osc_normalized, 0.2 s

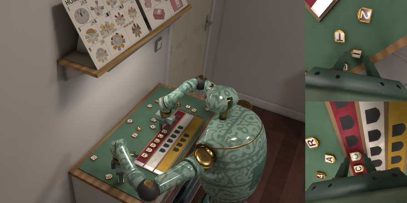R 478 -21 42, 0 -1 -100, -99 -10 0, 41. L 451 423 46, -1 0 -100, -70 71 1, 51. Base. Camera -316 1269 1407, 45 -65 -61, -81 -59 3

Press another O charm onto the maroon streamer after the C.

[-0.002, -0.001, -0.002, 0.000, 0.000, 0.000, 0.94, 0.000, 0.000, 0.000, 0.000, 0.000, 0.000, 0.08, 0.000, 0.000, 0.000]
